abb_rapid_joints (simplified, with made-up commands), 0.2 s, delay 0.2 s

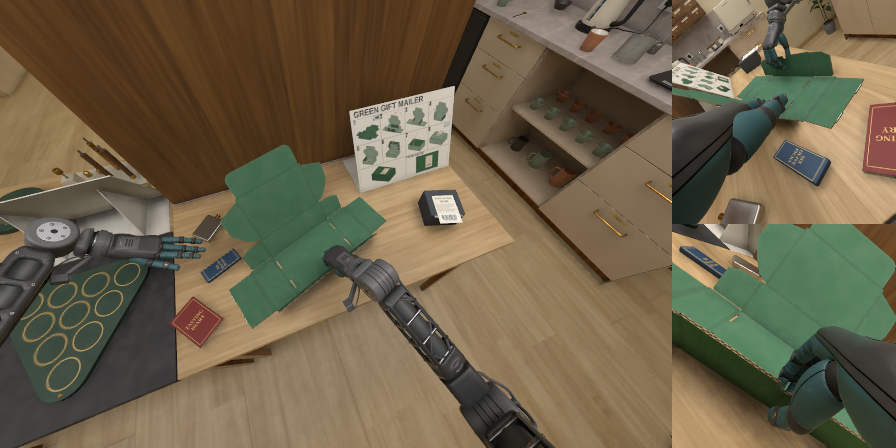R joints 9 16 -37 112 19 -62 0, 459 9 829, 12 12 -99, 73 66 17, 19, tips 15 30 125, 21 64 126, 4 63 126, -13 64 122. L joints 9 70 -12 84 113 -80 -86, 449 472 897, 3 -8 -100, -21 97 -9, 28, tips 56 -104 75, 27 -144 96, 4 -150 106, -18 -145 97. Torso joints 356. Base. Head 0 60. Camera 227 0 1504, 50 0 -87, 0 -100 0
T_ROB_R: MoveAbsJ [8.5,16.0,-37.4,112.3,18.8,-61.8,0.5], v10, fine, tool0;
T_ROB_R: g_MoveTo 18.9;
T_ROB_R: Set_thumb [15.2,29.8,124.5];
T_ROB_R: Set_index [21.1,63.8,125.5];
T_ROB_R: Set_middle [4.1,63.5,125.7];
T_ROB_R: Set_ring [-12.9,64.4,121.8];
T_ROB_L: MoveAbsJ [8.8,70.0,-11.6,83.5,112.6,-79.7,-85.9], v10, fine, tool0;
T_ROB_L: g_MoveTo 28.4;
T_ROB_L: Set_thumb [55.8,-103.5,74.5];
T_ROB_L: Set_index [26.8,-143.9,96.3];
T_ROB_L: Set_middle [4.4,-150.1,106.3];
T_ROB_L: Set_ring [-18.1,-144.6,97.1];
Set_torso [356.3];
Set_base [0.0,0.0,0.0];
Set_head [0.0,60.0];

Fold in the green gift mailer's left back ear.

T_ROB_R: g_MoveTo 3.0;
T_ROB_R: Set_thumb [15.3,37.8,124.5];
T_ROB_R: Set_index [21.1,55.3,125.5];
T_ROB_R: Set_middle [4.1,53.8,125.7];
T_ROB_R: Set_ring [-12.9,55.8,121.8];
T_ROB_L: g_MoveTo 28.7;
T_ROB_L: Set_thumb [55.9,-103.6,74.4];
T_ROB_L: Set_index [26.1,-143.7,97.0];
T_ROB_L: Set_middle [4.4,-153.2,102.2];
Set_base [0.0,0.1,0.0];
Set_head [-0.1,60.0];
